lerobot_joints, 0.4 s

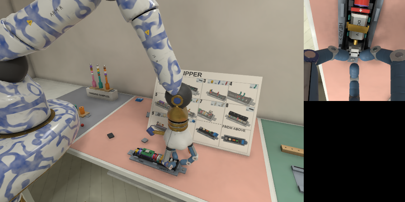R joints 55 52 -10 105 18 23 -55, 263 -407 26, 0 -3 -100, 92 -39 1, 20, tips 0 -19 133, 16 9 133, -15 9 132. Torso joints 579. Base. Camera -147 -520 467, 81 40 -44, 44 -90 -2
{"j1.pos": 55.2, "j2.pos": 51.8, "j3.pos": -9.8, "j4.pos": 105.4, "j5.pos": 17.9, "j6.pos": 22.5, "j7.pos": -54.9, "grip.pos": 14, "thumb_x.pos": 0.0, "thumb_y.pos": -18.7, "thumb_z.pos": 133.0, "index_x.pos": 16.1, "index_y.pos": 9.4, "index_z.pos": 132.8, "middle_x.pos": -15.0, "middle_y.pos": 8.5, "middle_z.pos": 132.1, "t1.pos": 579.0, "forward.pos": 0.0, "left.pos": 0.0, "turn_left.pos": 0.0}

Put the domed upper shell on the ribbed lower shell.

{"j1.pos": 54.6, "j2.pos": 49.5, "j3.pos": -10.5, "j4.pos": 106.1, "j5.pos": 17.5, "j6.pos": 24.2, "j7.pos": -54.5, "grip.pos": 15, "thumb_x.pos": 0.0, "thumb_y.pos": -19.2, "thumb_z.pos": 132.9, "index_x.pos": 16.6, "index_y.pos": 10.2, "index_z.pos": 132.7, "middle_x.pos": -15.5, "middle_y.pos": 8.9, "middle_z.pos": 132.3, "t1.pos": 579.0, "forward.pos": 0.0, "left.pos": -0.1, "turn_left.pos": 0.0}
